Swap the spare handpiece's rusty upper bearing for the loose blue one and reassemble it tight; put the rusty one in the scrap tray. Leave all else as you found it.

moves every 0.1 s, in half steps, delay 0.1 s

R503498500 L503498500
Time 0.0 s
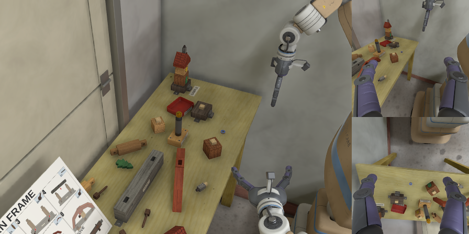C540 R599692518500600500466500406126t500426646i500574647e644608547 L566686416509522597599488494126t500575646i500426647e596689309

R503494500e493504505 L503492500
R503482500e486508515 L503480500e497482500
R503466500e482502520 L503466500e499466498
R503452500e481494518 L503452500e497456500
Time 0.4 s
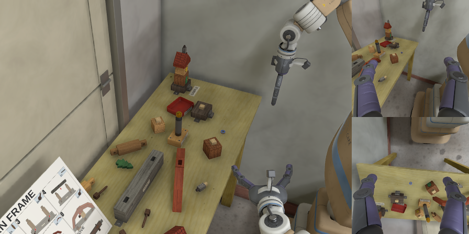C540 R599688518500600500466500406126t500426646i500574647e643609550 L566682416509522597599488494126t500575646i500426647e596685309

R503442500e482486513 L504442499e494450499
R503450500e487478506 L504448499e496454501
R503458500e492468503 L503456500e498458501
R503458500e496462501 L503456500e498456501
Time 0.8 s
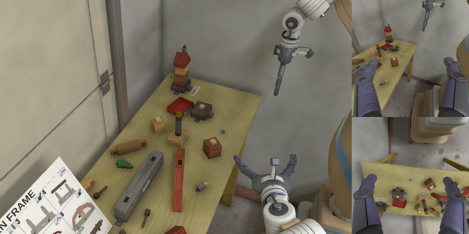C540 R599678518500600500466500406126t500426646i500574647e640604552 L566672416509522597599488494126t500575646i500426647e596675309

R503456500e499458498 L503454500e498456501
R503456500e499458498 L503456500e498456501
R503456500e499458498 L503456500e498456501
R503460500e497462500 L503460500e500458500
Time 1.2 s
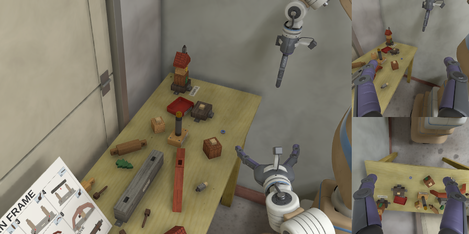C540 R599669518500600500466500406126t500426646i500574647e640595551 L566663416509522597599488494126t500575646i500426647e596666309

R503470500e497466502 L503468500e503462500
R503486500e497480502 Le503478500
Re498494501
hold
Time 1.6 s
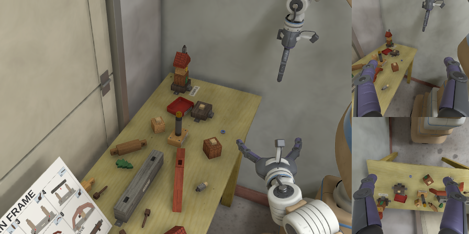C540 R599665518500600500466500406126t500426646i500574647e640590552 L566659416509522597599488494126t500575646i500426647e597661309

hold
hold
L504496499
B504503504
B512508512
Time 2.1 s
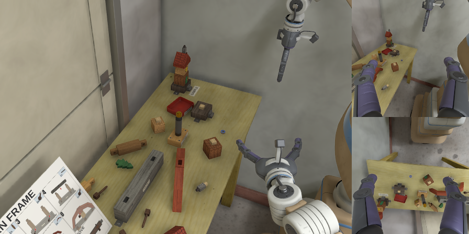C540 R599665518500600500467500406126t500426646i500574647e639590551 L566659416508522597599488494126t500575646i500426647e597661308

B522514522
B530520530
B536524536
B540527540
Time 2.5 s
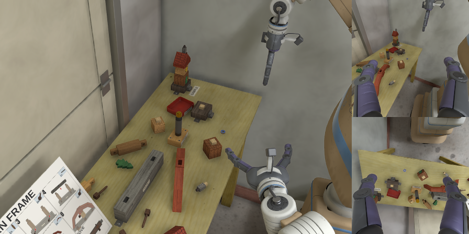C540 R578665509500600500474500403126t500426646i500574647e616590546 L554659405500522597599488502126t500575646i500426647e593661300

B543529543
B541528542
B538526539
R507496501 B532522532
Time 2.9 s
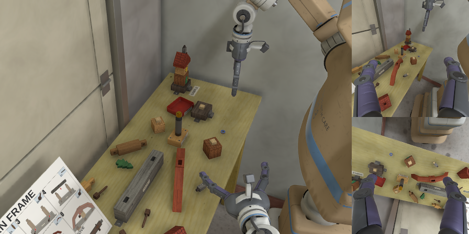C540 R549665493501600500486500401126t500426646i500574647e583590535 L537659387489522597598487514126t500575646i500426647e590661288

B526517525
B517511517
hold
hold
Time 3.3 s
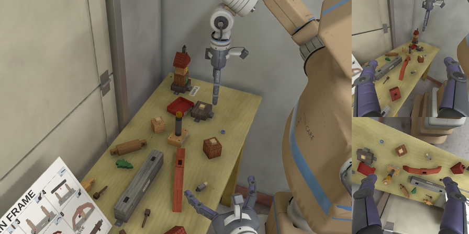C540 R537665485501600500492500400126t500426646i500574647e569590529 L531659379484522596597488519126t500575646i500426647e589661283

hold
R501500502500502500500 B500500500
R487508500498512501500
R470518507493532505500
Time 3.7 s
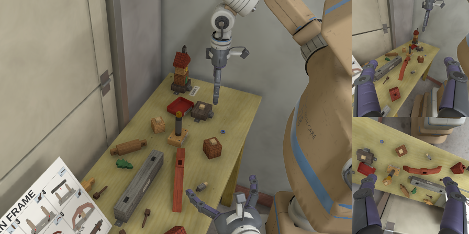C540 R537666486500600500488500401126t500426646i500574647e568591529 L532659379484522596597488520126t500575646i500426647e588661283

R459532515488556509500
R449546529484580510500
R438560546483600511500
R432572563483614511500
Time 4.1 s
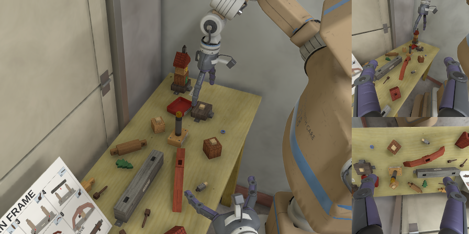C540 R526675491492599492439489421126t500426646i500574647e567600536 L532659379484522596597488520126t500575646i500426647e589661283

R434584582483626511500
R447590600485630512500e520566544
R464588611489626510500
R481582611493614511500
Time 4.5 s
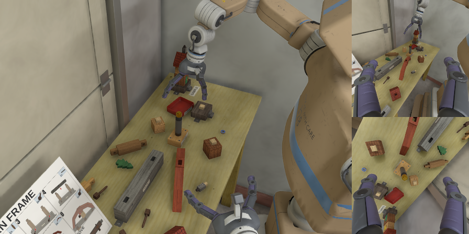C540 R513694511479598495402479501126t500426646i500574647e571614544 L531659379484522596597488520126t500575646i500426647e589661283

R496574606497600510500
R505556588499578509500
R508536561501554508500
R507514530502526506500
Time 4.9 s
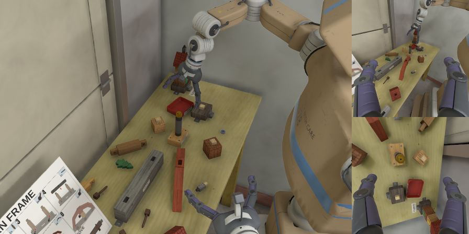C540 R513706528475597506418475552126t500426646i500574647e574622548 L532659379484522596597488520126t500575646i500426647e589661283

R505502509501508502500
hold
R502498499
hold
R500500496499500498500t500512500i500488500
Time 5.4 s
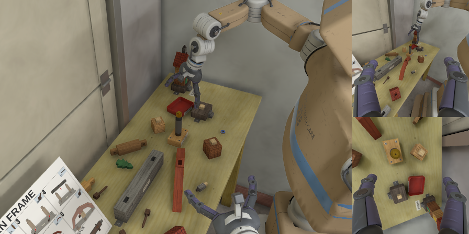C540 R513707531474596508423474558126t500426646i500574647e576623549 L532659379484522596597488519126t500575646i500426647e589661283

R499504485497502492500
R495512474494502483500t500511499i500489499
R492520460493504475500t500507499i500490499
R491524459492504471500t500506500i500489500
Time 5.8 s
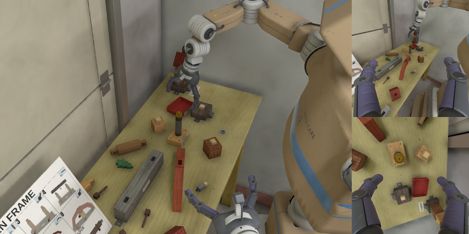C540 R512710526485599505421485560103t500440646i500559647e568624544 L532659379483522596597488520126t500575646i500426647e589661283

R493528462490504472500t500506500i500488500e435506439
R496526472492504479500t500506500i500488500
R498522482t500507500i500488500
R501522491t500507500i500488500
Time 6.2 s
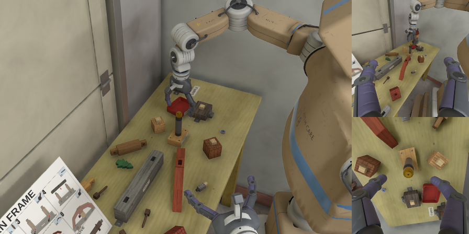C540 R511716519500600500422500562080t500448646i500545647e558626534 L531659379484522596597488520126t500575646i500426647e589661283

R503522497t500508500i500488500
R504520499t500508500i500488500
R502520499t500508500i500488500
R502512499t500508500i500495500
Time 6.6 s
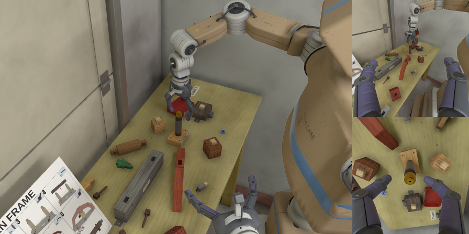C540 R511721519500600500422500562057t500457646i500531647e557629533 L532659379484522596597488520126t500575646i500426647e589661283

R502504499t500511500i500495500
Rt500512500i500496500
Rt500512500
Rt500507499i500487497
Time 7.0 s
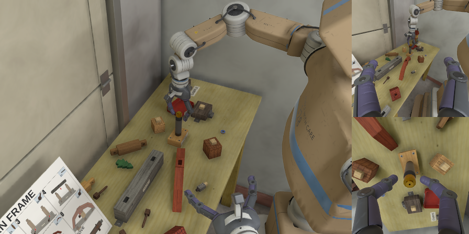C540 R511722519500600500422500562038t500471646i500525647e557629533 L532659379484522596597488519126t500575646i500426647e589661283

Rt500504500i500499500
Rt500501500
R504496500
R504494500
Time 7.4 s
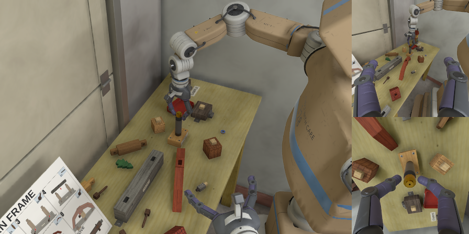C540 R511722519500600500422500562032t500475646i500523646e557629533 L531659379484522596597488519126t500575646i500426647e589661283

hold
Ri500501500
hold
Rt500504500i500495500
R502490499500506500500i500495500
R504484499500510500500t500504500i500495500
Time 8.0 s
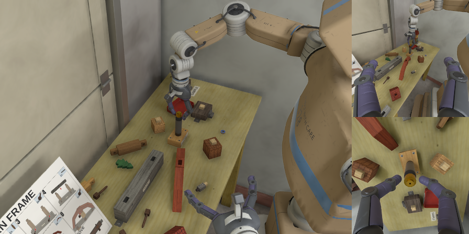C540 R511722519500600500422500562032t500475646i500524647e557629534 L531659379484522596597488519126t500575646i500426647e589661283

R504486499500508500500t500504500i500495500
Rt500504500i500495500
R503496501500496500500t500504500i500498500
R503498501500490500500t500504500i500500499
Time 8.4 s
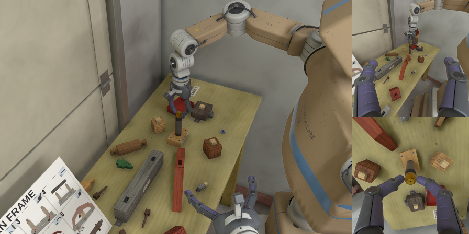C540 R511720518500600500425500566021t500481646i500518647e557628534 L531659379484522596597488519126t500575646i500426647e589661283

R503498501500482500500t500510496i500482493
R502498499500470500500t500521490i500466483
R502498499500438500500t500529483i500456472
R503496501500406500500
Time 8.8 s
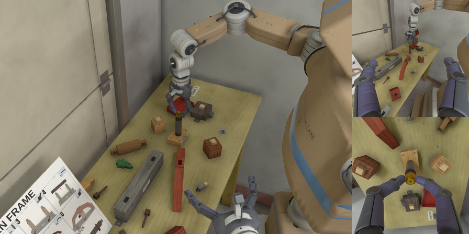C540 R511720518500600500414500551016t500483645i500516646e557627534 L531659379484522596597488519126t500575646i500426647e589661283

R502496499500390500500t500529484e493480494
R502496499500386500500
R502496499500388500500
R502496499500388500500
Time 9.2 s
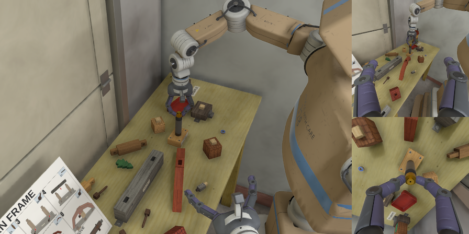C540 R511720518500600500403500474016t500484645i500516646e557624533 L532659379484522596597488519126t500575646i500426647e589661283

R502496499500386500500e495496493
R502496499500386500500
R502496499500384500500e497504499
R502496499500384500500
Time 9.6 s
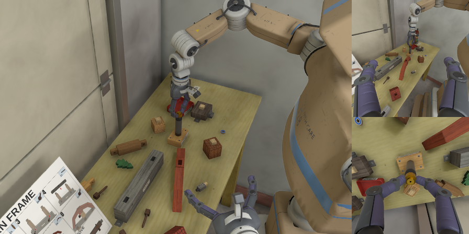C540 R511720518500600500454500411016t500484645i500516646e557623532 L532659379484522596597488519126t500575646i500426647e589660283

R502496499500386500500e496500495
R504496499502384499500e495500493
R504496499502388499500e496504495
R502496499500386500500e498504501
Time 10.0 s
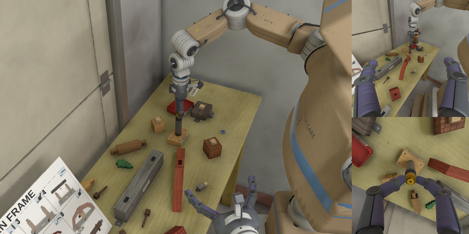C540 R511720518500600500534500406016t500484645i500516646e556623532 L531659379484522596597488520126t500575646i500426647e589661283

R503496501500384500500
R504496500500386500500e497502499
R504496499500384500500
R503496501500386500500e500502500
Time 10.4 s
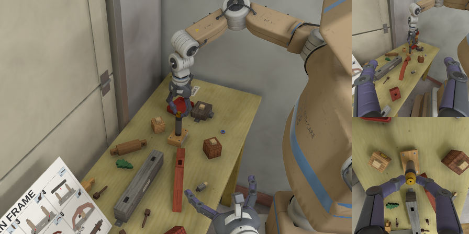C540 R511720518500600500593500463016t500484645i500516646e556623532 L531659379484522596597488519126t500575646i500426647e589660283

R504496500501388502500
R504496500501386502500e499502498
R503496501500386500500e497504499
R503496501500384500500
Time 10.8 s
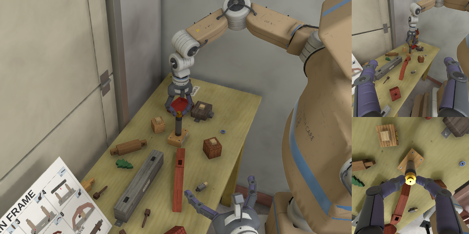C540 R511720518500600500591500542016t500484645i500516646e557623533 L531659379484522596597488520126t500575646i500426647e589661283

R503496501500384500500e497502497
R503496501500386500500
R503496501500388500500e497502497
R503496501501388502500
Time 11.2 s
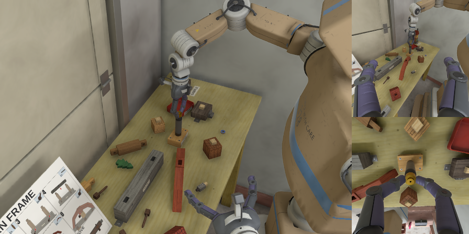C540 R511720518500600500528500596016t500484645i500516646e556623532 L531659379484522596597488519126t500575646i500426647e589661283

R503496501500398500500
R503496501500412500500
R503496501500448500500
hold
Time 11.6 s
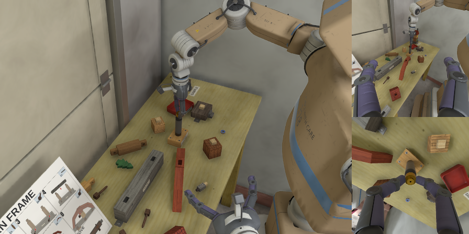C540 R511720518500600500462500592016t500484645i500516646e556621531 L531659379484522596597488519126t500575646i500426647e589661283

hold
hold
R503496501498504501500t500516493i500476489
R503496501498508501500t500501500i500499500
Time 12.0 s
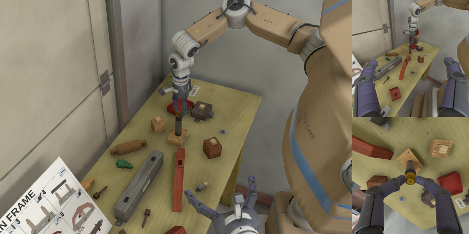C540 R511720518500600500459500591016t500484645i500516646e556621531 L531659379484522596597488519126t500575646i500426647e589661283

R503496501500516500500t500498500i500502500
R503498501500530500500t500496500i500504500
R502498499500564500500
R502498499500596500500
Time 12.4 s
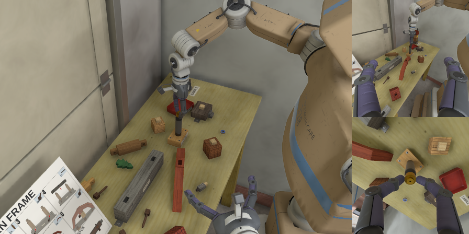C540 R511720518500600500476500597023t500480646i500519646e556622532 L532659379484522596597488519126t500575646i500426647e589661283

R502498499500610500500i500502500
R504498500500614500500t500499500i500502500
R504498500500612500500t500498500
R503496501500614500500
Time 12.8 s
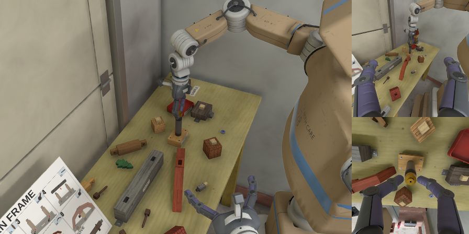C540 R511720518500600500552500585027t500479646i500522646e557626534 L531659379484522596597488519126t500575646i500426647e589661283

R502498499500616500500
R504498499500614500500
R503498501500614500500e499502496
R503498501500616500500
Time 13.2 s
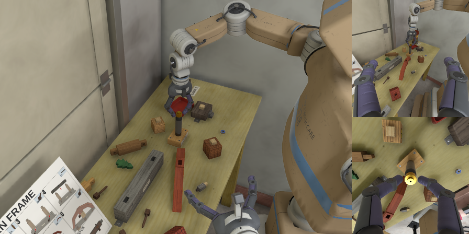C540 R511720518500600500598500519029t500477646i500522646e558629534 L531659379484522596597488519126t500575646i500426647e589661283

R502496499500616500500e496498495
R504498499500616500500
R502496499500614500500e494498496
R503498501500616500500e495492493
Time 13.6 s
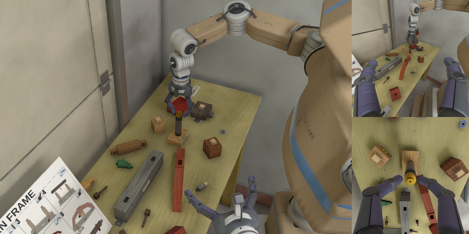C540 R511720518500600500580500441029t500477646i500522646e558629534 L531659379484522596597488519126t500575646i500426647e589661283

R503496501500616500500
R504498500500616500500e497502497
R503498501500616500500
R500496500500614500500e493498494
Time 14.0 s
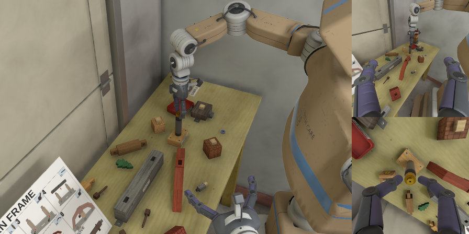C540 R511720518500600500510500400029t500477646i500522646e558629534 L532659379484522596597488519126t500575646i500426647e589661283

R503498501500616500500
R502498499500614500500e494498496
R504498499498612501500
R504496499500614500500e498498494
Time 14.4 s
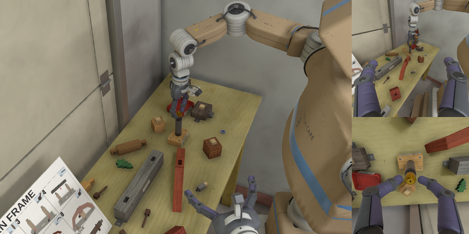C540 R511720518500600500433500426029t500477646i500522646e557629534 L531659379484522596597488520126t500575646i500426647e588662283

R503496501500616500500
R503498501501614502500e497492497
R504500500500614500500
R502496499500612500500
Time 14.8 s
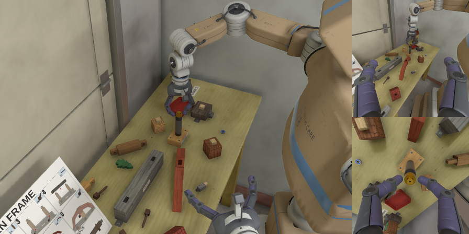C540 R511720518500600500401500490029t500477646i500522646e557628534 L531659379484522596597488519126t500575646i500426647e589661283

R503498501500602500500
R503498501501588502500t500504500i500495500
R503498501500550500500
R503496501500510500500t500504500
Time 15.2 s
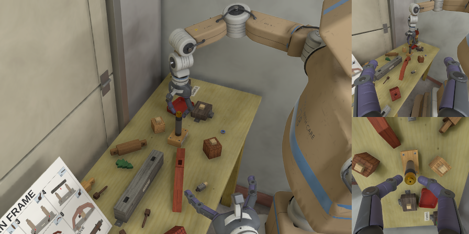C540 R511720518500600500422500563025t500479646i500520646e558631534 L531659379484522596597488519126t500575646i500426647e589661283

R504498499500486500500t500504500i500495500
R504498499500470500500t500499500i500499500e498490494
R503498501500438500500t500504499i500491497
R503496501500406500500t500510496i500483493
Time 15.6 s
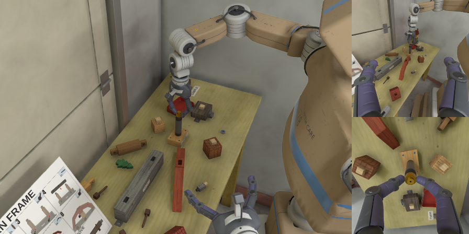C540 R511720518500600500414500551021t500481646i500518647e557630534 L531659379484522596597488519126t500575646i500426647e589661283

R502496499498388501500t500515494i500478490
R502496499498384501500
R504496499500384500500i500478491e494482489
R504496499500386500500t500514495
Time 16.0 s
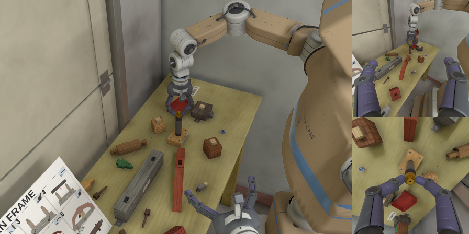C540 R511720519500600500401500484017t500483645i500516646e557628534 L531659379484522596597488519126t500575646i500426647e589661283

R504496499500384500500
R504496499500386500500e495478491
R504496500500386500500e495488493
R504496500500388500500
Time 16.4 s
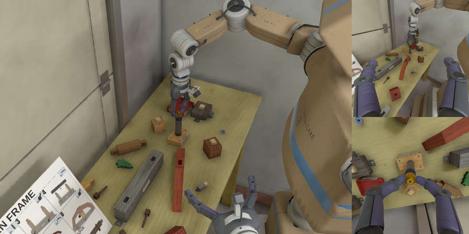C540 R511720518500600500454500411017t500483645i500516646e557623532 L531659379484522596597488520126t500575646i500426647e589661283

R503498501500384500500e497500499
R503496501500384500500
R504496500500388500500e496502495
R504496500501384502500e500504500
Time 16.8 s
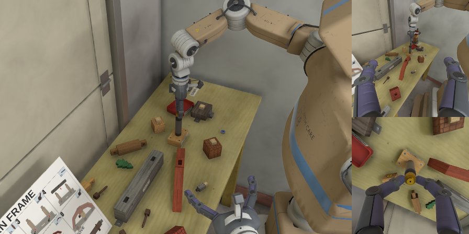C540 R511720518500600500534500406017t500483646i500516646e556623532 L532659379484522596597488519126t500575646i500426647e589661283

R503498501501386502500
R503496501500384500500e497504497
R503496501500384500500
R503498501500386500500e497504499
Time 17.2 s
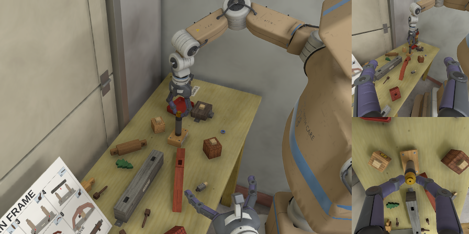C540 R511720518500600500592500462017t500482646i500516646e557623532 L532659379484522596597488519126t500575646i500426647e589661283

R503496501501384502500
R503496501501384502500e499502498
R503496501500384500500
R503496501500384500500e497502497
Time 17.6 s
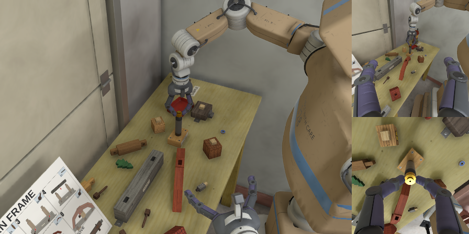C540 R511720518500600500590500543017t500482646i500516646e557622532 L532659379484522596597488520126t500575646i500426647e588662283

R503496501500384500500e497502499
R503498501500386500500
R502496499500384500500e497502497
R502496499500388500500
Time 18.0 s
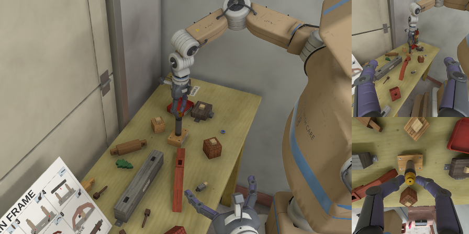C540 R511719518500600500529500596017t500482646i500516646e556622532 L532659379484522596597488519126t500575646i500426647e589661283

R502498499500396500500
R502496499500414500500
R502496499498448501500
R502498499498482501500
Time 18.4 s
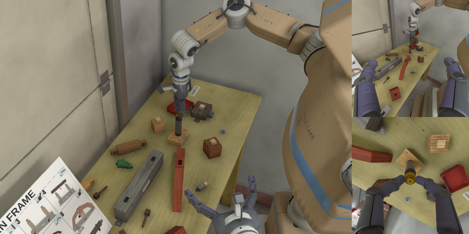C540 R511719518501600500462500592017t500483646i500516646e556621531 L531659379484522596597488519126t500575646i500426647e588661283

hold
R502496499501500502500
hold
R502496499500500500500
